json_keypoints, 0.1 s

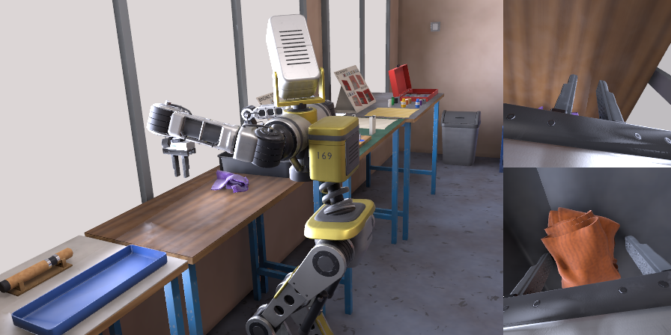R 472 -466 26, 0 0 -100, -100 1 0, 108. L 476 52 121, 0 0 -100, 100 -6 0, 30. Base. Camera -530 1356 614, 46 -84 -29, -88 -47 -7
{"right": {"points": [471.6, -465.6, 146.3, 535.7, -466.9, 26.3, 407.4, -465.0, 26.3]}, "left": {"points": [475.9, 52.3, 240.5, 500.6, 50.8, 120.5, 450.8, 54.0, 120.6]}, "base": [0.0, 0.0, 0.000]}

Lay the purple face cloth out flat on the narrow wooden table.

{"right": {"points": [471.6, -465.7, 157.4, 535.7, -466.9, 37.4, 407.4, -465.0, 37.4]}, "left": {"points": [475.9, 48.3, 239.5, 500.3, 46.4, 119.5, 450.5, 49.0, 119.6]}}
